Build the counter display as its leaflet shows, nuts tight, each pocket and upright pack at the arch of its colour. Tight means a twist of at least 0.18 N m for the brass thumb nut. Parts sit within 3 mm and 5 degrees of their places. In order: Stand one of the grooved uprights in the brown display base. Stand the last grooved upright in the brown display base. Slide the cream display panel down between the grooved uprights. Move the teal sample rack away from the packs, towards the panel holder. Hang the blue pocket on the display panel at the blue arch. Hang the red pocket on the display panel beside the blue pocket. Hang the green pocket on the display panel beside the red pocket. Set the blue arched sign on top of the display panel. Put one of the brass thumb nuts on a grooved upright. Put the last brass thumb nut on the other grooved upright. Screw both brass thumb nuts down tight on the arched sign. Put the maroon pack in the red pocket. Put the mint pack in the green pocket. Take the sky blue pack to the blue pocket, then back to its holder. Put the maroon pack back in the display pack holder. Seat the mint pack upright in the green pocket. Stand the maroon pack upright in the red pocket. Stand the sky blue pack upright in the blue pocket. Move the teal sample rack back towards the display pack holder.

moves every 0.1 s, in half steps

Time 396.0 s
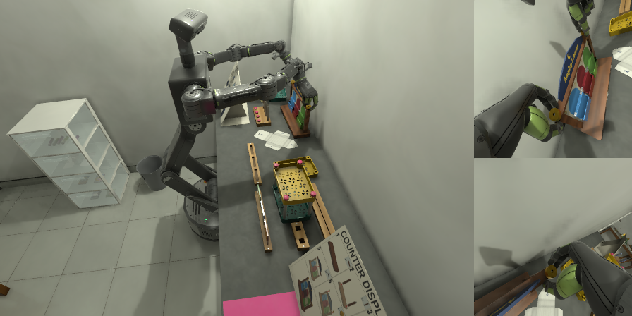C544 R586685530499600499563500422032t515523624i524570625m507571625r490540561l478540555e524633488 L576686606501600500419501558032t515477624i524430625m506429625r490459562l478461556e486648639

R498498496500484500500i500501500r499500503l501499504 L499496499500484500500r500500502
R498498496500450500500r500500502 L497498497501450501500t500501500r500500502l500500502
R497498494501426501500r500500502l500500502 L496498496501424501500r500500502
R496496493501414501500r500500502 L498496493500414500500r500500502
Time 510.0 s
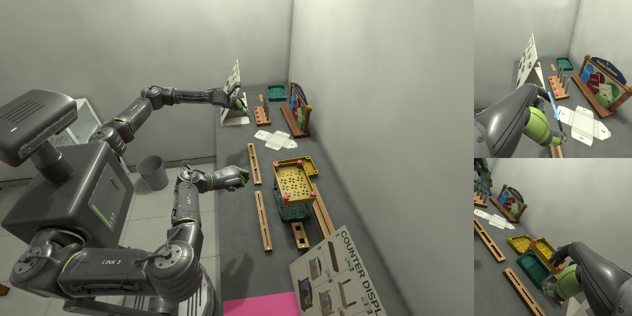C544 R489674387536591520579459545039t515520624i523574625m507574625r490540566l479539559e464623294 L498676512562578504512496401046t515495624i515411625m506456565r490458557l478459552e397633487

B460458500
B463461500
B467465501
B470469501
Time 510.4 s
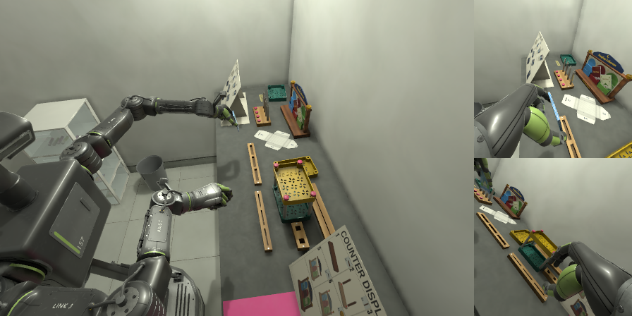C544 R475674369536591520579459545039t515520624i523574625m507574625r490540566l479539559e449623275 L483676494562578504512496401046t515495624i515411625m506456565r490458557l478459552e382633468

B475474500
B480479500
B486485500
B491491500
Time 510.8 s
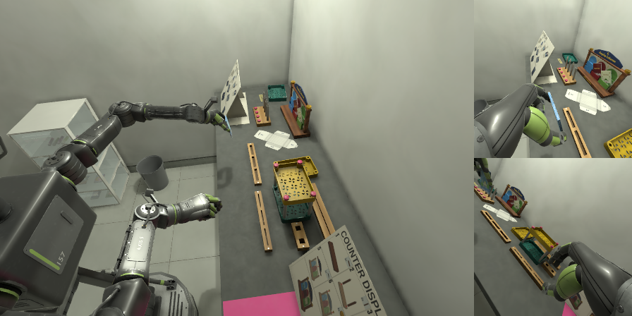C544 R467674360536591520579459545039t515520624i523574625m507574625r490540566l479539559e440623265 L476676484562578504512496401046t515495624i515411625m506456565r490458557l478459552e374633457

hold
hold
hold
hold
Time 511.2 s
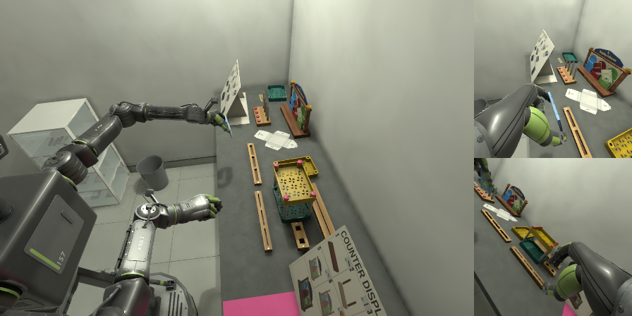C544 R467675360535591520580459545039t515520624i523574625m507574625r490540566l479539559e440623264 L476677485562579504512495401046t515495624i515411625m506456565r490458557l478459552e373633457

hold
hold
hold
hold
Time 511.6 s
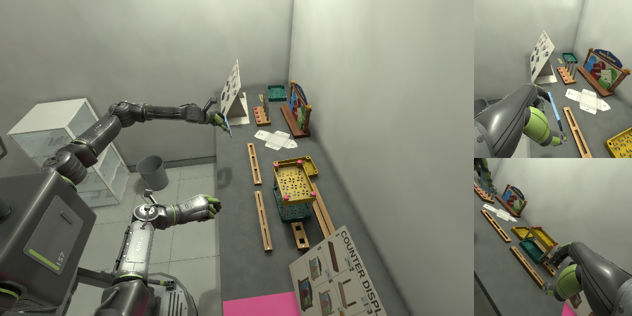C544 R467674360536591520579459545039t515520624i523574625m507574625r490540566l479539559e440623264 L476676484562578504512496401046t515495624i515411625m506456565r490458557l478459552e373633457

hold
hold
R503490489501504496500 L504502484
R506480476504508493500 L511510469501500501500
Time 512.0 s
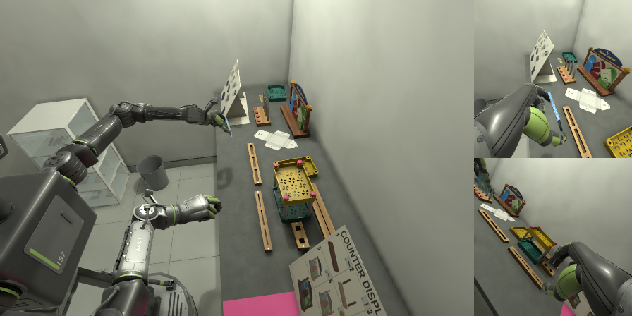C544 R468673359538590520579457543039t515520624i523574625m507574625r490540566l479539559e439623263 L477677483562579504512496401046t515495624i515411625m506456565r490458557l478459552e373633456

R513466460505512489500 L521522446502500504500
R520454447507516481500 L531534427503502506500
R523450444508518480500e492482470 L539540416503502506500
R523454447508518483500 L540542411503502506500
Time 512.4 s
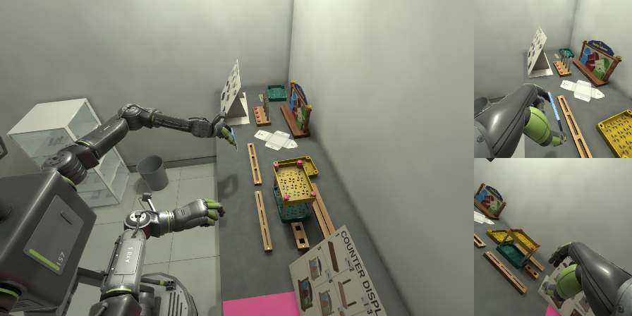C544 R473664348551584520578445531039t515520624i523574625m507574625r490540566l479539559e438621257 L484685467559581505511498401046t515495624i515411625m506456565r490458557l478459552e383635453

R516464460505514486500 L539544410503502506500e568512466
R509476473504510490500 L539544410503502506500e573514459
R502486486 L540542411502502507500e572516453
L539544410502502507500e572520447
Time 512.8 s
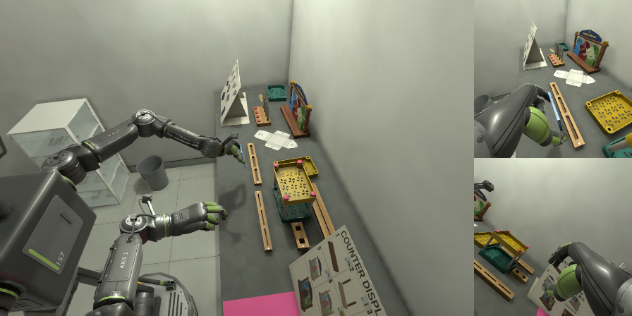C544 R475659343557580518576440525039t515520624i523574625m507574625r490540566l479539559e437619253 L493696448554584505509500400046t515495624i515411625m506456565r490458557l478459552e398638445

R499498499 L539544410503502506500e569524442
L540542408503502506500e569526433
L540542408504500507500e563528425
L539544410503500506500e560530419
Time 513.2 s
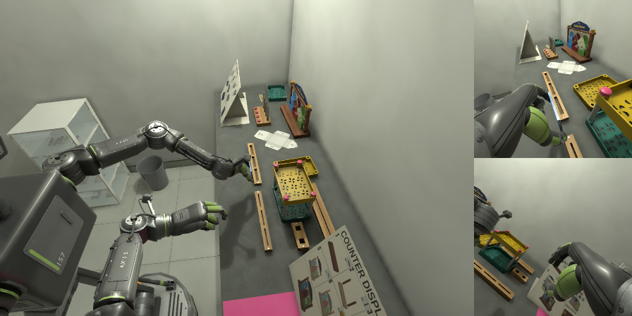C544 R475659343557580518576440525039t515520624i523574625m507574625r490540566l479539559e437619253 L503707428550586507509503400046t515495624i515411625m506456565r490458557l478459552e412643431

L537542414503502506500e554530417
L533538424503502506500e546528417
L524526440502502504500
L515514461
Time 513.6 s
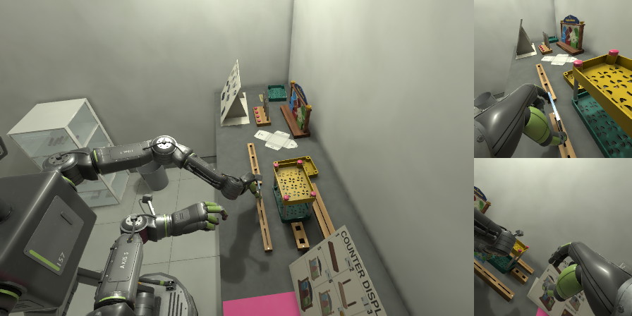C544 R475659343557580518576440525039t515520624i523574625m507574625r490540566l479539559e437619253 L509715414547588508507505400046t515495624i515411625m506456565r490458557l478459552e422649414

L505504483
L500498494
hold
hold
hold
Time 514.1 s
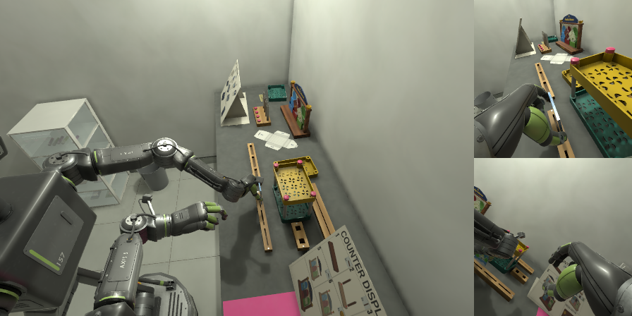C544 R475659343557580518576440525039t515520624i523574625m507574625r490540566l479539559e437619253 L510715412547588507507505400046t515495624i515411625m506456565r490458557l478459552e423650412

hold
L497498500
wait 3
L496500499501498501500
L494504500500498503500
L493506499500498503500
